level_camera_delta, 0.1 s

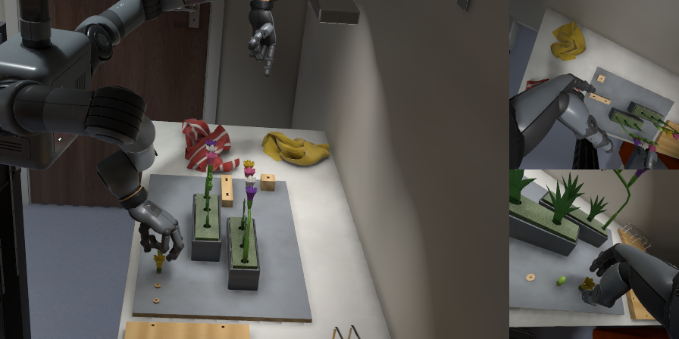R -126 1017 1427, 0 100 0, 96 0 -28, 42, tips 17 17 124, 26 76 125, 6 76 124, -13 40 67. L 76 705 1916, -26 52 -81, -34 -84 -43, 70, tips 17 12 122, 29 -105 124, 6 -44 75, -13 -41 66. Base. Camera 1092, 5 48 88, 100 -9 0

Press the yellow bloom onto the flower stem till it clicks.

R500499500500500500501t500500500i500501500m500500500r500500500 L500500500500500500501t500500500i500500500m500500499r500500500 B500500500
